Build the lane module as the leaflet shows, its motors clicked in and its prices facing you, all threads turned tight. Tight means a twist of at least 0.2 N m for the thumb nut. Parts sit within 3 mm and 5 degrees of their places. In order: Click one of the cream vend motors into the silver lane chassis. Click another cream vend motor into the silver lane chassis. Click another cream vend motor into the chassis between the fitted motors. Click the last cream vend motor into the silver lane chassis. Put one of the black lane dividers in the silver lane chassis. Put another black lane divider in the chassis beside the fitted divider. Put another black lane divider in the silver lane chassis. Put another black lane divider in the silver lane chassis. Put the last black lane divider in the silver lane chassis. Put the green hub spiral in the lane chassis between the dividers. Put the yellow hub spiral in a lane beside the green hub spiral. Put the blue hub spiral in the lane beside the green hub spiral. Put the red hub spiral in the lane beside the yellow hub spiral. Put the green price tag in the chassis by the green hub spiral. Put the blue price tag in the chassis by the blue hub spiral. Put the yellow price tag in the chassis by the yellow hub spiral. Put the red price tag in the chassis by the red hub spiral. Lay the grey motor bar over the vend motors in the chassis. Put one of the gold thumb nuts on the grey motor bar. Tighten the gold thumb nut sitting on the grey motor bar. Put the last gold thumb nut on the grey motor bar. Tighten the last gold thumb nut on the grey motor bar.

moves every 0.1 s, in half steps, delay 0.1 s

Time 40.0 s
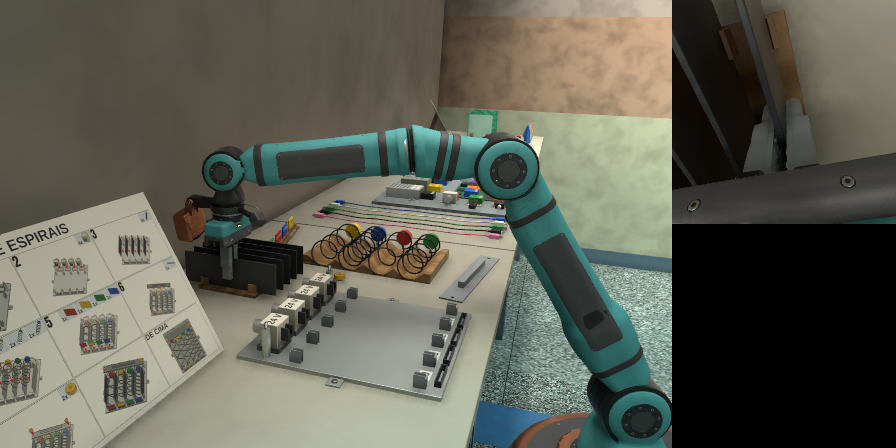C515 R442607554500600500462500407003

hold
R502492501
R503466499
R507434494
R525410471
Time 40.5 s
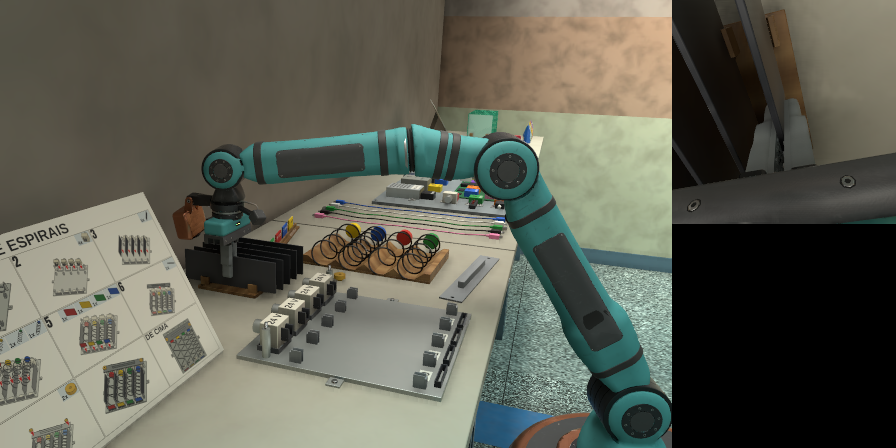C515 R442605554500600500462500407003

R544408445
R564426416
R577448402
R583468391
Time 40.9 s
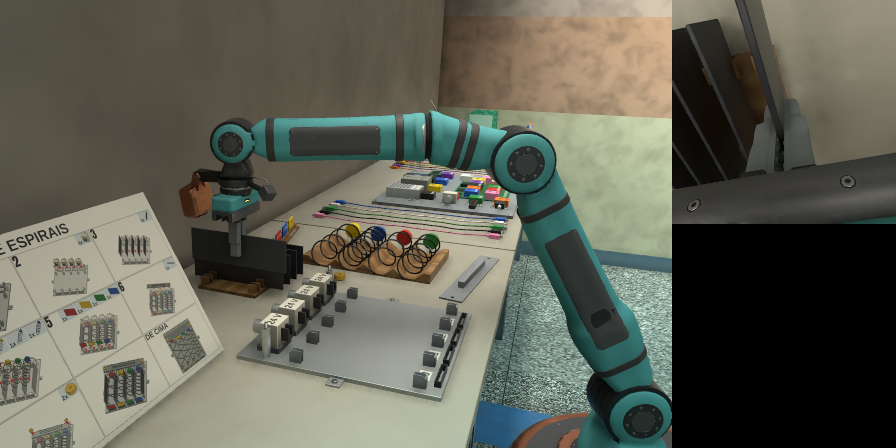C515 R450590544500600500462500407003

R584480390
R585488388498498499500
R585492388
R587494388
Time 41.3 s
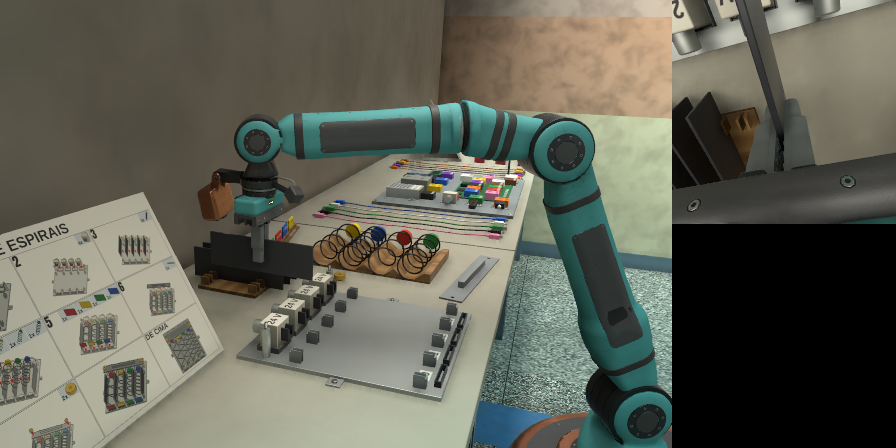C515 R464587524500600500463500407003

R587494388
R587494388
R587494388
R586494390500498500500
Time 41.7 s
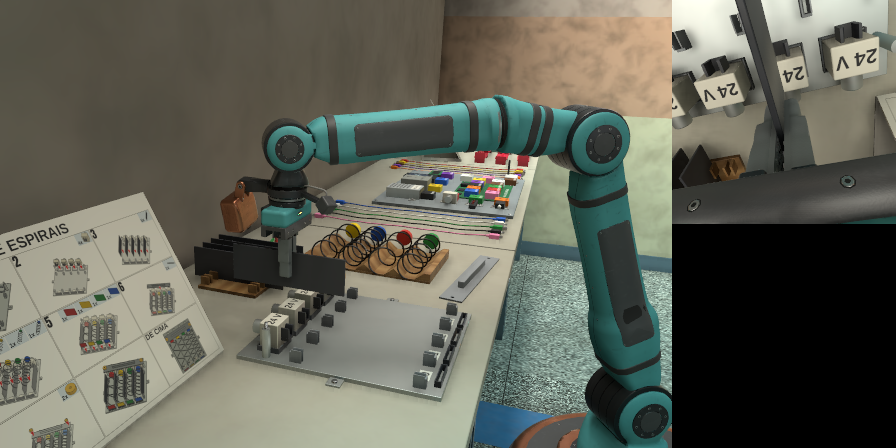C515 R476587507500600500463500407003

R586496390
R586502390
R586508390
R585522392
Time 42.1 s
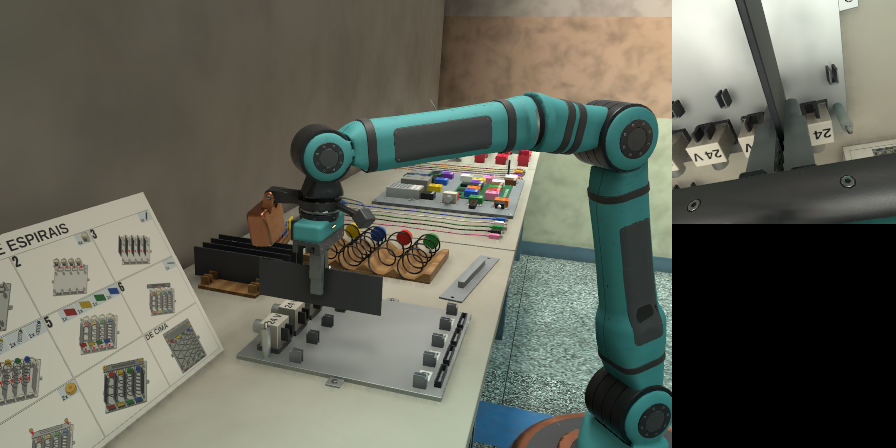C515 R492587484500600501464501407003

R578534398
R562550422
R541558448
R523544475
